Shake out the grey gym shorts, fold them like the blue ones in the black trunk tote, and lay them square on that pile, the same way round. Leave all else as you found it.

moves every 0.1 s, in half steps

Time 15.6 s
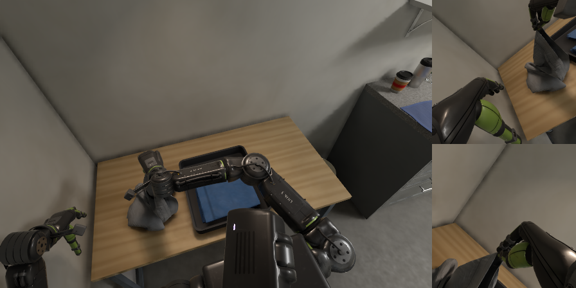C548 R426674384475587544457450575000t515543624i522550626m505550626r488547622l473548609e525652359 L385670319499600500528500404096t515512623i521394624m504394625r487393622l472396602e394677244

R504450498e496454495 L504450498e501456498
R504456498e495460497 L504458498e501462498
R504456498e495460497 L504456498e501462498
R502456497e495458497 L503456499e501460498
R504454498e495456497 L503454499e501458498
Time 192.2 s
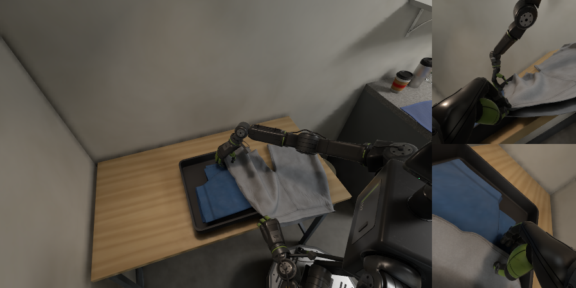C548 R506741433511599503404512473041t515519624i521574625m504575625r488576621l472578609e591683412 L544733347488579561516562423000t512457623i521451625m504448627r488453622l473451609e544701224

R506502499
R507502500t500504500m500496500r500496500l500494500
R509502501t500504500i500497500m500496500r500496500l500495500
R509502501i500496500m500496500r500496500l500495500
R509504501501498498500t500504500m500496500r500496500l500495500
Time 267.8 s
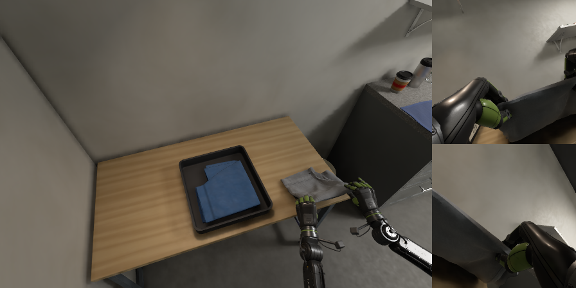C548 R638725383491555583486417554002t518535624i521553626m504550627r488548622l472586610e706727283 L592725370528549583514583446003t515466625i522448626m504449627r487452623l472451609e568730244

R495448518488500497500 L495448518488502497500r500501499
R495448521488500497500 L494450520488500497500
R494448523488500497500 L495448521488500497500
R494450523489500498500 L495450521489502498500
R493450522489500498500 L495450521489502498500
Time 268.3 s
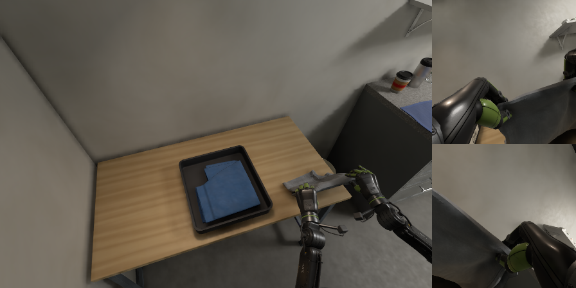C548 R637712389492565576483424563002t518535624i521553626m504550627r488548622l472586610e704725295 L590712376530557576516576437003t515466625i522448626m503449627r487453622l472451609e555726255

R493450522488500497500 L493450522488500497500
R493448522488500497500 L493448522489500495500e465476556
R494446523489498498500 L494448523491500496500e467474555
R492446526489498498500 L494448523489500498500t507453473
R490444529489496498500e483468568 L493444522489498498500
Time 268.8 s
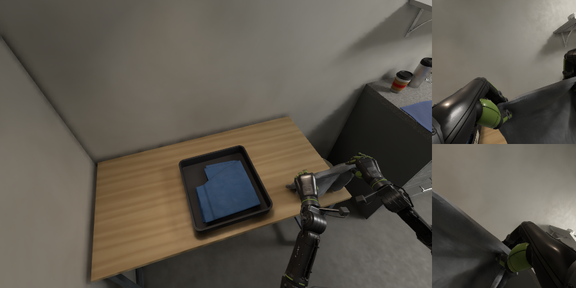C548 R635699396494573569481432570002t518535624i521553626m504550627r488548622l472586610e699720311 L588700383532564570519568430003t515466625i522448626m504449627r487453622l472451609e546720270

R487444530489494498500 L491444520488496497500
R488446533491492496500 L491446520488494497500
R486448531491492496500 L490448518489492498500
R485452529492492497500 L490454515492490497500
R485462526494490498500 L490462510495490497500
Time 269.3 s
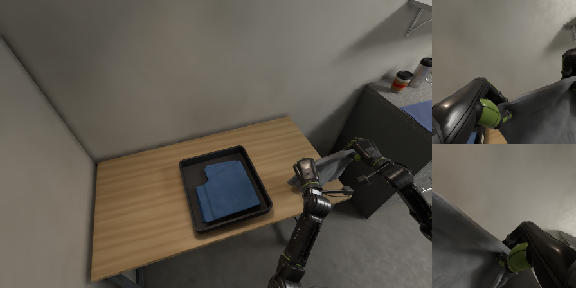C548 R631686405493579561473439575002t518535624i521553626m504550627r488548622l472586610e693710328 L585687388529569566526560425003t515466625i522448626m504449627r487453622l472451609e546713283

R485470522496490499500 L490470508496490499500
R487476520496490499500 L492476504496490499500
R485480519498488499500 L493482500497488498500
R482480519498486499500 L491482499498486499500
R479480520497486501500 L491482496498486499500
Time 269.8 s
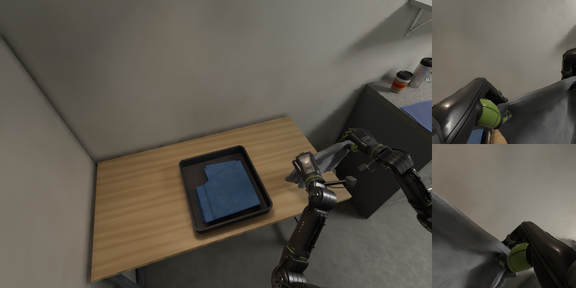C548 R626681411487581557464443574002t518534624i521553626m504550627r488547622l472586610e691704335 L582681390523571566535557426003t515466625i522448626m504449627r487453622l472451609e550711289

R478482519497484501500 L489482495498484499500
R473484518500482500500 L488484492498482499500e503490514
R472484520500480500500 L490484490498482499500e490482515
R469484517498480499500 L489486488498480499500e494486515
R467486516498478499500 L489488488498478499500e499486516
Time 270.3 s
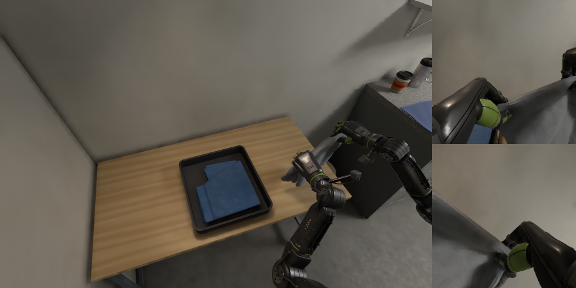C548 R619677416479582553453444568002t519534624i521553626m504549627r488547622l472586610e689697340 L579678389514572568546556431003t515466625i522448626m503449627r487453622l472451609e550709293

R465488515500476500500 L490488486498478499500e495482518
R464488514500476500500 L491490484497476501500e490478518
R463490511500476500500 L491492484497476501500e492478519
R464490510500478500500 L491492484500478500500e503486517
R466494508500480500500 L492494483500478500500e513496513
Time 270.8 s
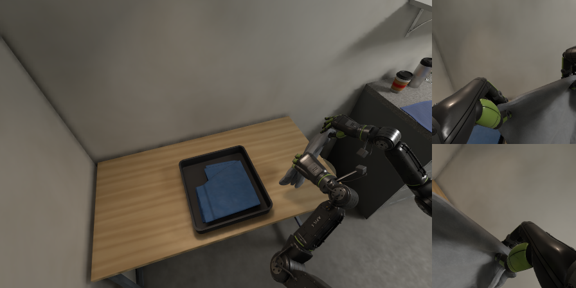C548 R608675421469583546438445556001t519534624i521553626m504549627r488547622l472586610e686690345 L575675385498573569561555443003t515466625i522448626m503449627r487453622l472451609e549704297

R468494505502480501500 L494494484500480500500
R473494504500482500500 L496494488500484500500
R477494501500486500500 L498496489498486499500
R481496499500488500500 L498498489498488499500
R484496499500490500500 L497498491500490500500
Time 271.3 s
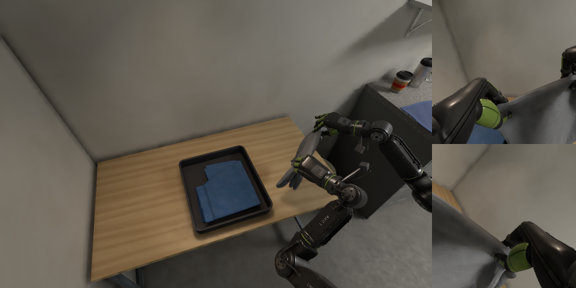C548 R601675422463583541430445547001t519535624i521553626m504549626r488547622l472586610e683686347 L574675382489573567569554452003t515466625i522448626m503449627r487452622l472451609e553704299

R489496498502494501500 L500498493500494500500
R494496498 L501496496500496500500
R499498497500498500500
hold
hold
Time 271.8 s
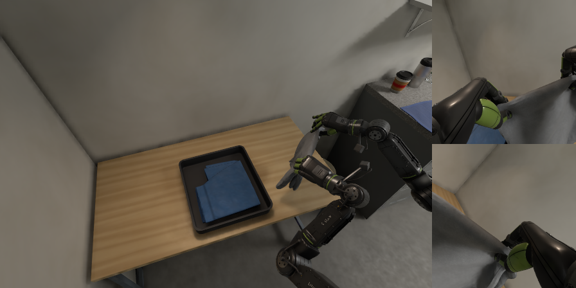C548 R599675422460583540428445543001t520535624i521553626m504549626r488547622l472586610e682685348 L574675381486573567571554456003t515466625i522448626m503449627r487453622l472451609e554704300

hold
hold
L501498496
R501496496 L499496494
L499496494
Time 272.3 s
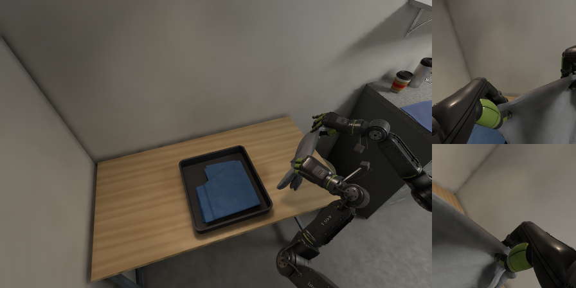C548 R599675422460583540428445543001t520535624i521553626m504549626r488547622l472586610e682685348 L574675381486573567571554455003t515466625i522448626m503449627r487453622l472451609e554704300

R501496496
hold
hold
hold
hold
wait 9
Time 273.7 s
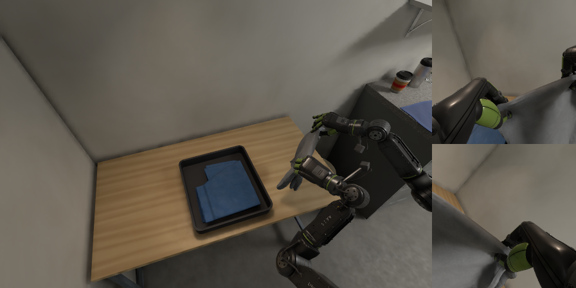C548 R599674422460583540428445543001t520535624i521553626m504549626r488547622l472586610e682685348 L574675381486573567571554455003t515466625i522448626m503449627r487453622l472451609e554704300

B501499501
B504498507
B510496518
R500498500 B517494530
B523491540
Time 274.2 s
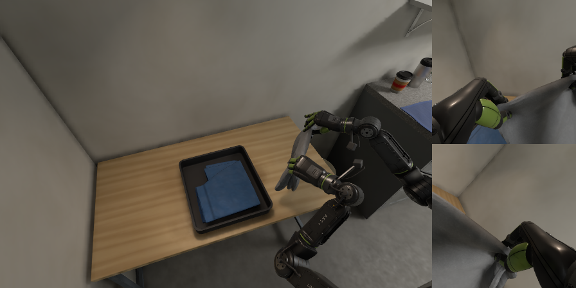C548 R589674425458583537426445538001t520535624i521553626m504549626r488547622l472586610e678685354 L566675382482573566574555460003t515466625i522448626m503449627r487453622l472451609e552704300

B528489549
L501498498 B533488557
B537487564
B541486571
B543485575
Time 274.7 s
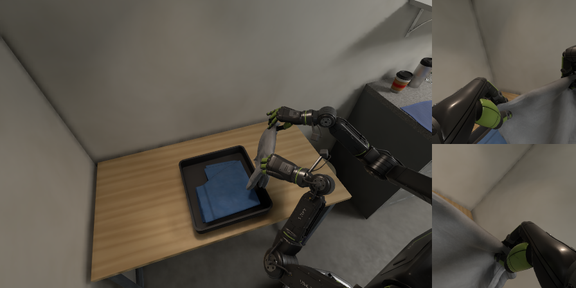C548 R549674431450583526419445520001t520535624i521553626m504548626r488547622l472586610e654685381 L537675384467573560581555479003t515466625i522448626m503449627r487452622l472451609e544704301

B545485578
B546485579
B545485577
B544485575
B542486572
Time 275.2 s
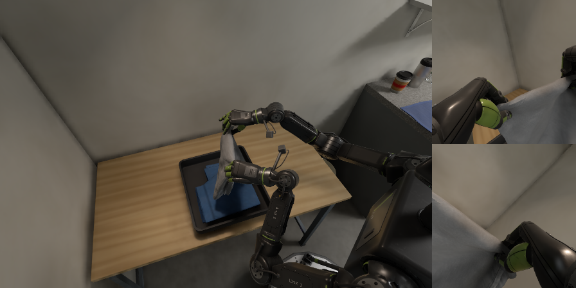C548 R500674424445583511417445496001t521535624i521553626m504548626r488547622l472586610e615685407 L502675376451573547584554503003t514467625i522448626m503449627r487452622l472451609e532704298

B539487567
B534488560
B529489551
B524491542
B518493532
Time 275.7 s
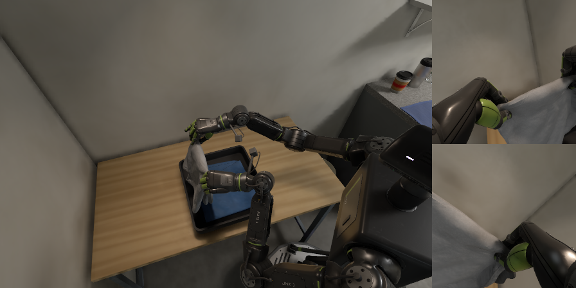C548 R469675412444583500419445479001t521535624i521553626m504548626r488547622l472586610e582685418 L480675365443573537582554519003t514466625i522448626m503449627r487452622l472451609e525704294

B512495522
Lt508452473 B506497511
hold
hold
hold
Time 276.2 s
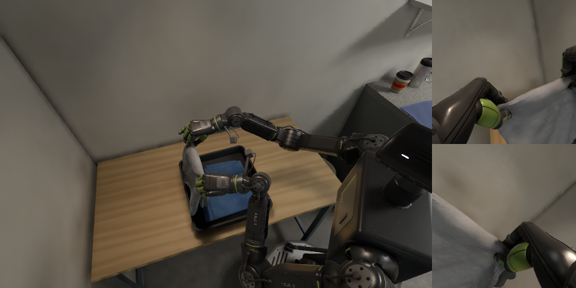C548 R465674409444583498420445477000t521535624i521553626m504548626r488547622l472586610e576685420 L478675362441573535581555522003t514467625i522448626m503448627r487452622l472451609e524704293

hold
hold
hold
hold
hold
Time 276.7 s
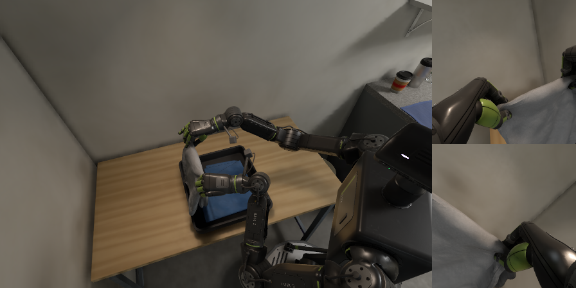C548 R464674409444583498420445477000t521535624i521553626m504548626r488547622l472586610e576685420 L478675363441573535581554522003t514467625i522448626m503448627r487452622l472451609e524704293

hold
L501498498
hold
hold
hold
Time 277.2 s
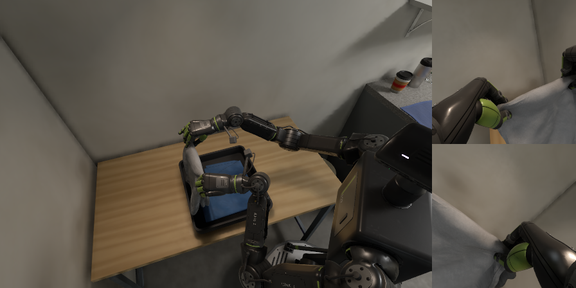C548 R465674409444583498420445477000t521535624i521553626m504548626r488547622l472586610e576685420 L477675363441573535581554522003t514467625i522448626m503448627r487452622l472451609e524704293

hold
hold
hold
hold
hold
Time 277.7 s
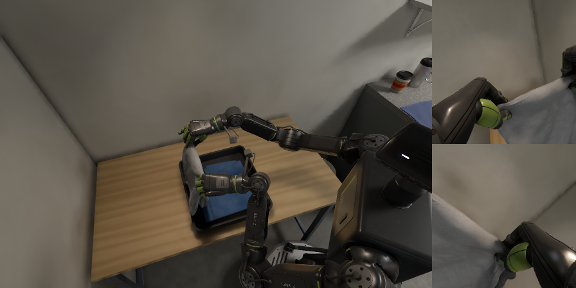C548 R465674409444583498420445477000t521535624i521553626m504548626r488547622l472586610e576685420 L477675363441573535581554522003t514467625i522448626m503448627r487452622l472451609e524704293

hold
hold
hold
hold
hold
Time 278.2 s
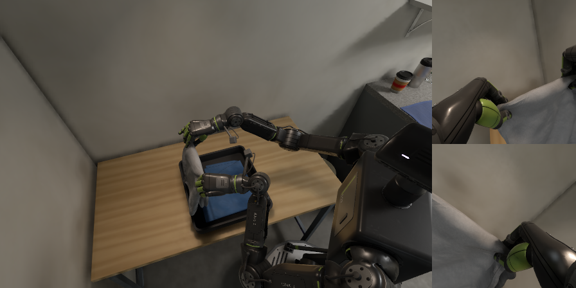C548 R465674409444583498420445477000t521535624i521553626m504548626r488547622l472586610e576685420 L477675363441573535581554522003t514467625i522448626m503448627r487452622l472451609e524704293

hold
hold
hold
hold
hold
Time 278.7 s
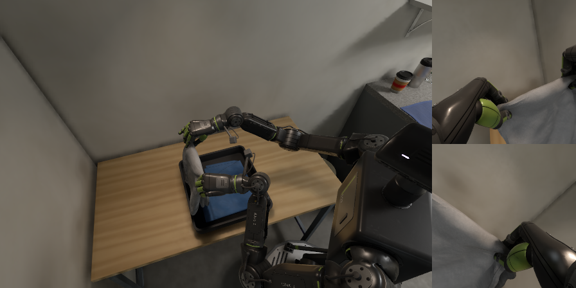C548 R465674409444583498420445477000t521535624i521553626m504548626r488547622l472586610e576685420 L477675363441573535581554522003t514467625i522448626m503448627r487452622l472451609e524704293

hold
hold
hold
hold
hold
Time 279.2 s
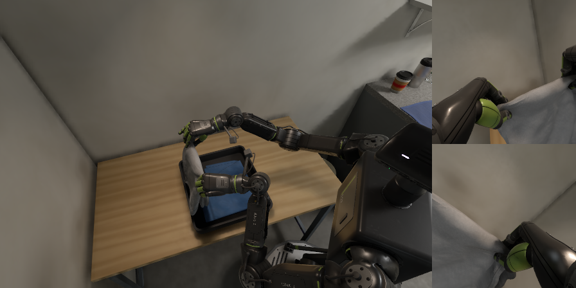C548 R465674409444583498420445477000t521535624i521553626m504548626r488547622l472586610e576685420 L477675363441573535581554522003t514467625i522448626m503448627r487452622l472451609e524704293

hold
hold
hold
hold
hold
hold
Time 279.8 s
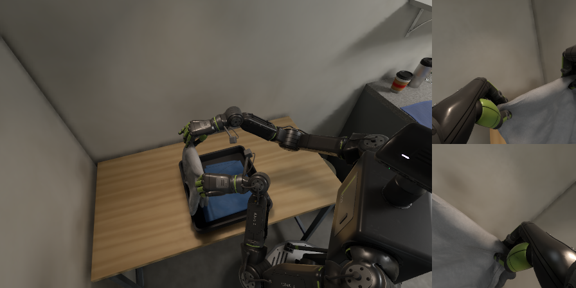C548 R465674409444583498420445477000t521535624i521553626m504548626r488547622l472586610e576685420 L477675363441573535581554522003t514467625i522448626m503448627r487452622l472451609e524704293

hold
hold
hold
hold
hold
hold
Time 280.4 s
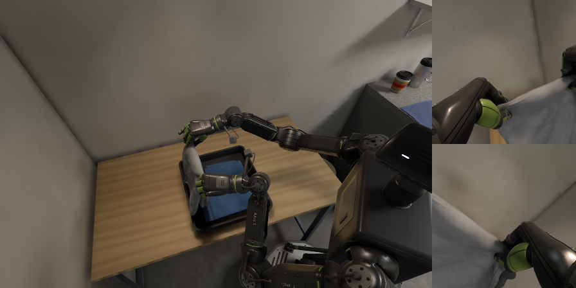C548 R465674409444583498420445477000t521535624i521553626m504548626r488547622l472586610e576685420 L477675363441573535581554522003t514467625i522448626m503448627r487452622l472451609e524704293

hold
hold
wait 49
R499498497500502500500 L501496498
R498498496 L499496497501502503500
R496498495501502503500 L495496497499502504500
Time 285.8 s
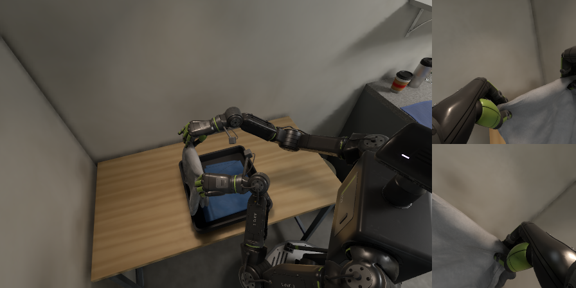C548 R464675409444583499420445478000t521535624i521553626m504548626r488547622l472586610e575685419 L477675363441572535581555521003t514467625i522448626m503448627r487452622l472451609e524704293

R492498494498500506500 L491498496498500506500
R487498494497500508500 L486496495497500508500
R485498494497500508500 L485498494497500508500
R480498494498500511500 L480498494498500511500
R477500494498500511500 L478500493499500512500
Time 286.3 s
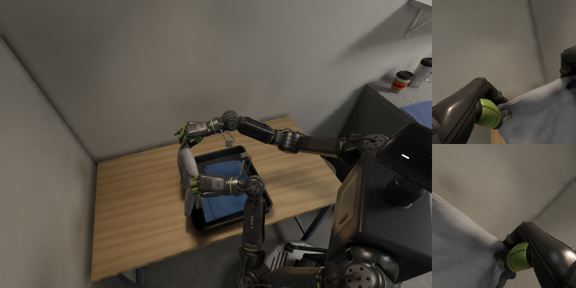C548 R459675408438578497424438479000t521535624i521553626m504548626r488547622l472586610e574686417 L472675362436569533576562519003t514467625i522448626m503448627r487452622l472451609e523704289

R474500492497500512500 L474500492498500513500
R472498491496500517500 L472500491497500515500
R474500492496500517500 L473500494496500517500
R474502492496500517500 L473500494496500517500
R472506491496500517500 L471504493496500517500
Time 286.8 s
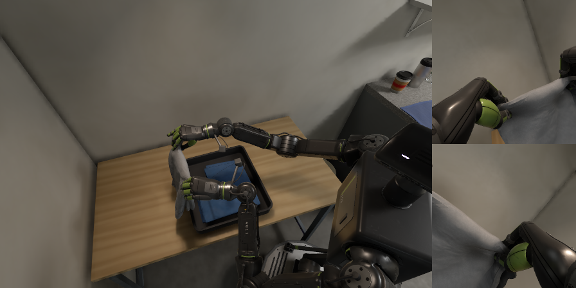C548 R450676406427568494433428481001t521535624i521553626m504548626r488547622l472586610e571687412 L463675360427560531567573517003t514466625i522448626m503448627r487452622l472451609e521704283

R471510490495500518500 L470510491495500518500e493496471
R472514491495500518500 L472516491495500518500e495498472
R478518493496500517500 L477520491497500515500e500502478
R488522497498500511500 L486522495500500510500e505506486
R498522499 L498522499501500506500
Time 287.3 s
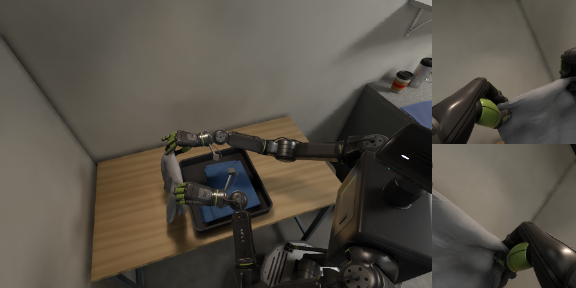C548 R443681405419559491443419484001t521535624i521553627m504548626r488547622l472586610e569688407 L457681358420552529557581514003t515466625i522448626m503448628r487452622l472451609e521704277

R507528500 L504530501
R512534501 L509534501
R512538501 L512538501
R513534502 L512536501
R518528502 L515530503
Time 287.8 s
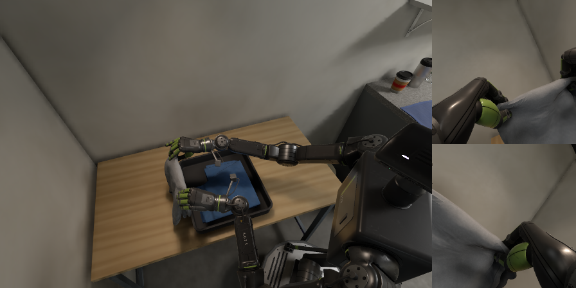C548 R445691405419558491443419484000t521535624i521553627m504548626r488547622l472586610e571693405 L459691358419551529557581514003t515466625i522447626m503448628r487452622l472451609e525708275

R522520503 L521520505
R528516505501500498500 L527514506501498498500e507506507
R533510508501500496500 L533512508501498496500
R539508510501500496500 L537510510502500494500
R544508510502500494500 L541510511502500494500
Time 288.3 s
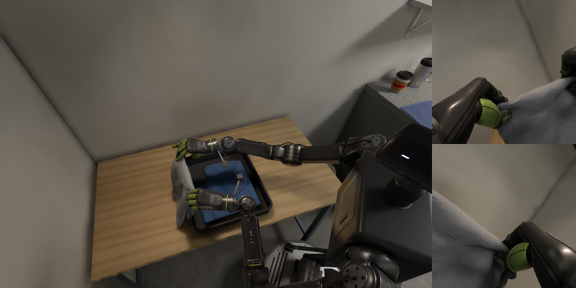C548 R453696407421561492441421483000t522535624i521553626m504548626r488547622l472586610e578699409 L466696361421554530560579515003t515466625i522447626m503448628r487452622l472451609e528711277

R542510509502500494500 L542510509502500494500
R539510510502500494500 L539510507502500494500
R536512508502500494500 L536512508502500494500
R533514508502500494500 L533514508501500496500
R533516508502500494500 L532516507501500496500
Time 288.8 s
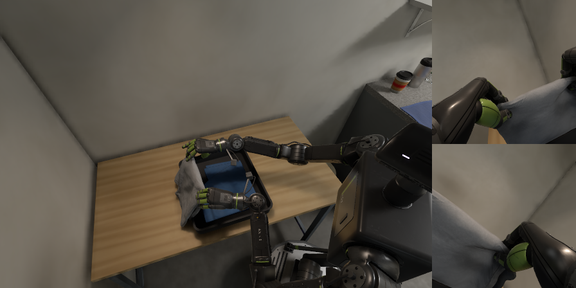C548 R462700410424565493437425482000t522535624i521553626m504548626r488547622l472586610e586703413 L475700363424557530563576516003t515466625i522447626m503448628r487452622l472451609e533715280

R533516508501500496500 L532516507502500494500
R533516508501500496500 L533516508503500495500
R532516507502500494500 L532516507502500497500e512506508
R530516506502500494500 L530516506501500496500e508506506
R525514505501500496500 L525514505501500496500
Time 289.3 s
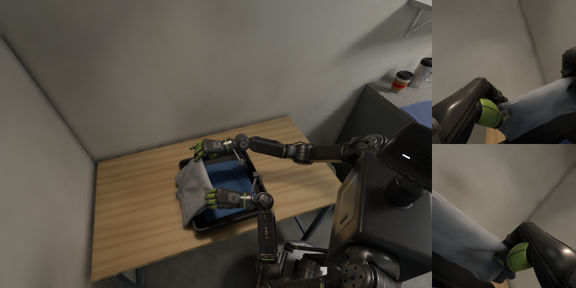C548 R470705412428569494433428481000t522535624i521553627m504548626r488547622l472586610e594707416 L483705366427560531567572517003t515466625i522448626m503448627r487452622l472451609e537717282

R522514503501500496500 L522514503501500496500
R519510504 L518510502502500497500
R516508501501500498500 L516508501
R512504501501500498500 L513506502501500498500
R507502500 L510502500
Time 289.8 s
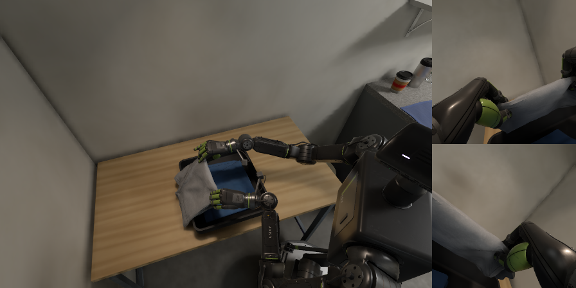C548 R475709414430571495431430481000t522535624i521553627m504548626r488547622l472586610e598708417 L488709367428562532569570518003t515466625i522448626m503448627r487452622l472451609e540719283

R506500499 L506500499
hold
hold
hold
hold
hold
R502496497
hold
hold
R502498497
hold
hold
R502496497
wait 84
R504498498499500497500 L507500497501500498500
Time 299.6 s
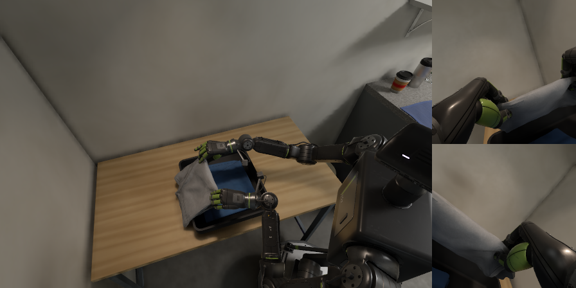C548 R475709414430571495431430481000t522535624i521553627m504548626r488547622l472586610e598709417 L488709367428562531569570518003t515466625i522448626m503448627r487452622l472451609e540719283

R508502498 L508502498
R516504501501500496500 L514504500501500496500
R522508503 L521508502501500496500
R527510504501500496500 L529512503503500495500
R531514504502500494500 L533516505503500495500
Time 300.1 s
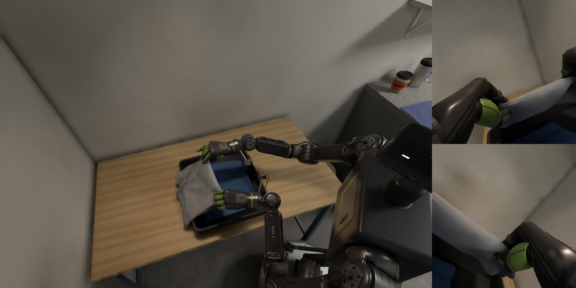C548 R479712414432573495429433480000t522535624i521553627m504548626r488547622l472586610e602710418 L493712368431565532572567519003t515466625i522447626m503448627r487452622l472451609e543721284

R534516506503500492500 L534516506502500494500
R533518508502500494500 L533518505500500493500
R533518508502500494500 L533516505502500494500
R533516505502500494500 L533518505502500494500e514504507
R533516505503500492500 L533518505502500494500
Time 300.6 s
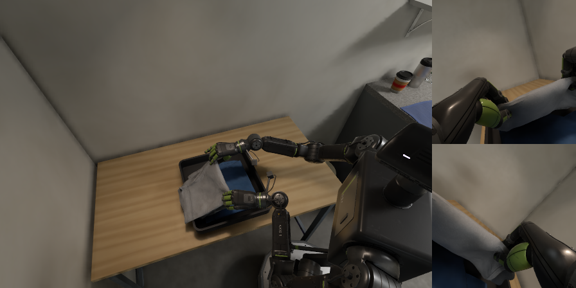C548 R488717417437577496425437479000t522535624i521553627m504547626r488547622l472586610e610711420 L502717370435568533575563519003t515466625i522447626m503448627r487452622l472451609e549723286

R531518504503500492500 L533516505503500492500
R533518505502500494500 L533518505503500492500
R532518507502500494500 L533518505503500492500
R532518507503500492500 L533518505503500492500
R531518504503500492500 L531518504502500494500
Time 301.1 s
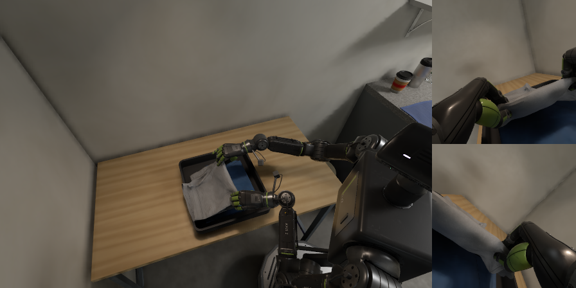C548 R497723419442581498421443478000t522535624i521553627m504547626r488547622l472586610e617711422 L510723373439572535579557521003t515466625i522448626m503448627r487452622l472451609e555725288

R531518504503500492500 L531520504502500494500
R530518506501500491500 L533518505503500492500
R532520507501500491500 L533520505503500492500
R530518506503500492500 L530518506503500492500
R527514504502500494500 L527516504503500492500
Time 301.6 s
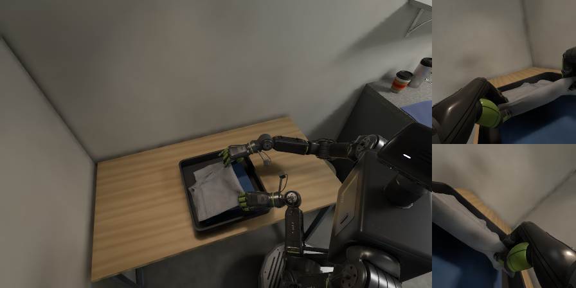C548 R505729421448585499417449477000t522535624i521553627m504547626r488547622l472586610e624710424 L519729375444575536583551522003t515466625i522448626m503448627r487452622l472451609e561726289

R521512502502500494500 L521512502
R513508502 L514508500501500496500e501500503
R507504500 L510504500
hold
R504498498
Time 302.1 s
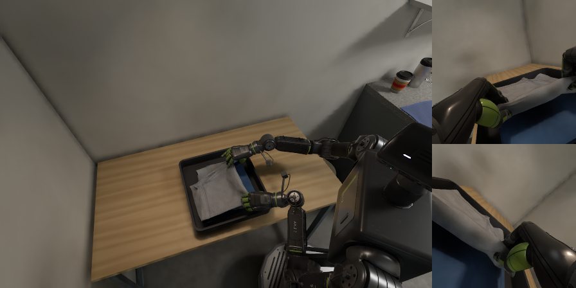C548 R509731422450587500416452477000t522535624i521553627m504547626r488547622l472586610e627710425 L522732376447576536585548522003t515466625i522448626m503448627r487452622l472451609e562727290

hold
hold
hold
R501500498 L503500499
R502502501 L504502501502502501500
R508504503501502498500 L510506500
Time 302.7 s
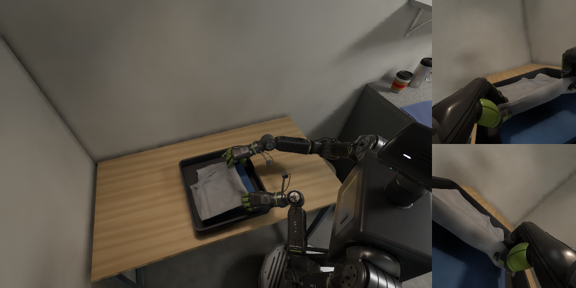C548 R509732422450587500416452476000t522535624i521553627m504547626r488547622l472586610e627710425 L522732376447576537585549522003t515466625i522448626m503448627r487452622l472451609e562727290

R515506503 L514506500
R518506502 L518506502
R515506503 L518508502501500498500e497498508
R515508503501500498500 L517508504e489496509
R515508503 L515508503e489496509
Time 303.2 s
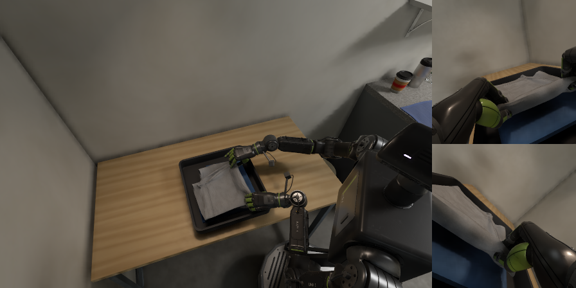C548 R512734424451587501415452477000t522535624i521553627m504548626r488547622l472586610e631710425 L526734377447576537585548522003t515466625i522448626m503448627r487452622l472451609e562727291

R515508503 L516508501501500498500e494496508
R517508504 L516508501e494496508
R513506502501500498500 L513504502e492496509
R510502500 L510502500e490496508
L506502499e494496505
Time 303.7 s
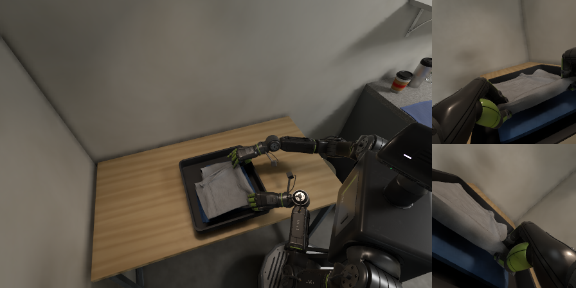C548 R516736425452587501415453476000t522535624i521553627m504548626r488547622l472586610e634709426 L529736378447576538585548522003t515466625i522448626m503448628r487452622l472451609e560726293

R503500499
R501500498
hold
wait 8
R501500498t500540478i497473487m501489493r499502501 L503500499499500497500t506456476i497526487m502515491r500499500l500498500
Rt496519492i499494497m500507499r498516503l500503499 Lt503478491i499506497m500497497r500490502l497485503e490496508
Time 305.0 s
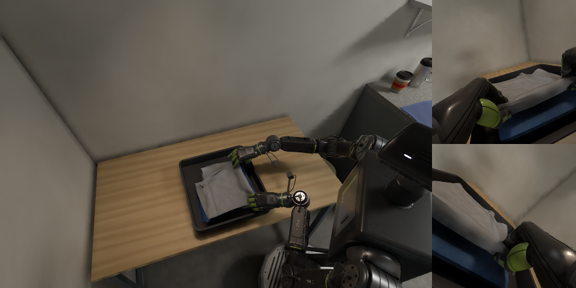C548 R516737425452588501415453476000t522535624i521553627m504548626r488547622l472586610e634709426 L530737378448577537585547522003t515466625i521448626m503448628r487452622l472451609e560725293

Rt494485501i500523501m499528502r498535502l501504499 L504500498499498497500t500513501i500476502m501478500r498467502l498467502e483494508
R503498499t493467500i500534500m500538501r498537501 L502498497t500532500i500465500m502462498r498460500l500462498e484494506
R503496499501500498500t494461500i500536497m500537498r501526499l501504499 L501496498t500539499i499463497m502465497r501469498
R502494497t498475499i500522497m501521497r501510498l500504498 L501494498501500498500t500527498i499478496m501479497r503488498l503488497
R502494497499500497500t500491499i500508498m500508498r501506498 Lt499513498i500492498m500494499r502494498l501492497
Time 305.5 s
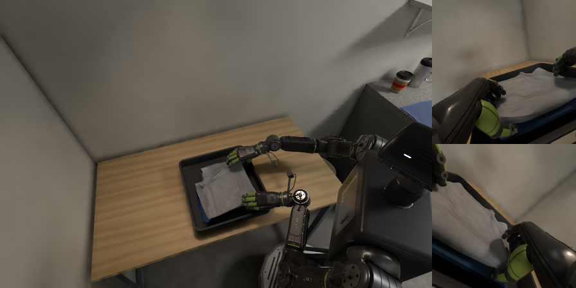C548 R517737425453588501414454476074t514502624i521591625m504591625r486587623l472591609e634709426 L530737379449578537586546523075t516498624i521408625m504408625r487411623l472412610e557724294

R502494497499500497500t500497499i500501500r501505498 L501496498501500498500t500503500e488494504
Rt500499500 L503494499t500498501i500501501
R501494498501500498500t500501500 L501494498501500498500
R504494498i500499500 L504496498501502496500t500497500l501501500e493498503
R504492498501500498500 L504494498m500501500e489496505
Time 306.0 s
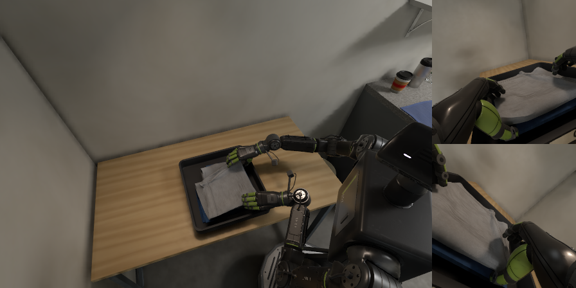C548 R517736425454589501413456476077t515501624i521592625m504592625r487592621l473590609e634708427 L531736379451579537587544523076t515499625i521408626m504408625r487408621l472407607e555723295

R504494498502500497500t500501500 L503494499501500498500l501501501e493496507
L503494499l500501501
R503494499499500497500 L504494498501500498500
R503494499499500497500 L504494498502500497500l500499500
R503492499502500497500 L504494498501500496500
